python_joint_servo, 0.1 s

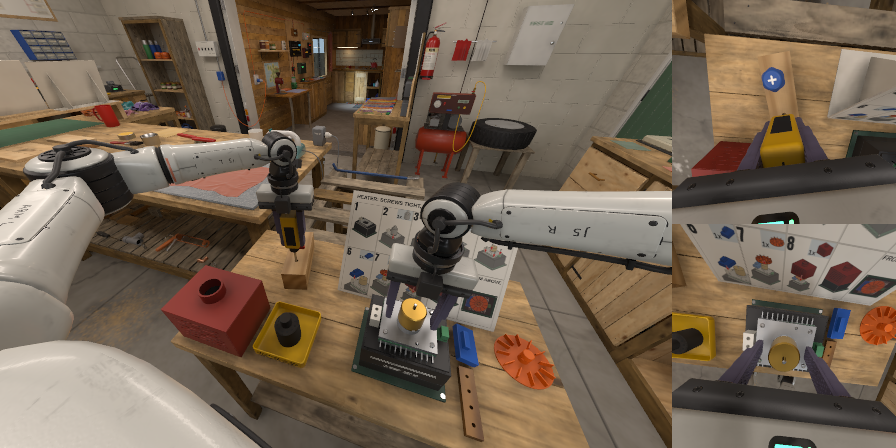R joints 107 5 -112 88 -71 71 -115, 437 23 149, 0 0 -100, 19 -98 0, 76. L joints 93 58 -96 86 -87 87 -128, 504 372 152, -1 -1 -100, 42 -91 0, 42. Torso joints 394. Base. Camera 147 42 576, 70 38 -61, 47 -88 0
right.servo_j([1.865, 0.085, -1.963, 1.527, -1.242, 1.236, -2.003])
right.gripper.move(0.076)
left.servo_j([1.631, 1.013, -1.680, 1.496, -1.525, 1.519, -2.230])
left.gripper.move(0.042)
torso.move(0.394)
base.move(0.000, 0.000, 0.000)

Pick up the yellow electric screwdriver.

right.servo_j([1.866, 0.086, -1.963, 1.529, -1.242, 1.235, -2.002])
left.servo_j([1.708, 1.009, -1.638, 1.493, -1.494, 1.628, -2.225])
left.gripper.move(0.032)
